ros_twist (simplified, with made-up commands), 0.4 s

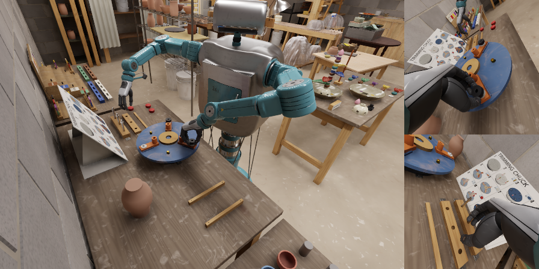R 400 -460 112, -1 0 -100, 92 39 0, 35, tips 15 22 124, 24 72 125, 6 71 126. L 393 27 120, -1 -1 -100, -34 94 0, 18, tips 15 -30 123, 24 -67 126, 6 -59 124. Base. Camera 910 510 706, -61 -50 -61, -65 76 3

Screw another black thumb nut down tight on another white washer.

right_twist: {linear: {x: 0.000, y: 0.000, z: 0.000}, angular: {x: 0.00, y: 0.00, z: 0.00}}
right_gripper: {position: 0.035}
right_thumb: {thumb_x: 0.000, thumb_y: 0.000, thumb_z: 0.000}
right_index: {index_x: 0.000, index_y: 0.000, index_z: 0.000}
right_middle: {middle_x: 0.000, middle_y: 0.000, middle_z: 0.000}
left_twist: {linear: {x: 0.006, y: -0.002, z: 0.002}, angular: {x: -0.01, y: -0.03, z: -0.88}}
left_gripper: {position: 0.002}
left_thumb: {thumb_x: 0.000, thumb_y: 0.000, thumb_z: 0.000}
left_index: {index_x: 0.000, index_y: 0.004, index_z: -0.001}
left_middle: {middle_x: 0.000, middle_y: 0.000, middle_z: 0.000}
cmd_vel: {linear: {x: 0.000, y: 0.000}, angular: {z: 0.000}}
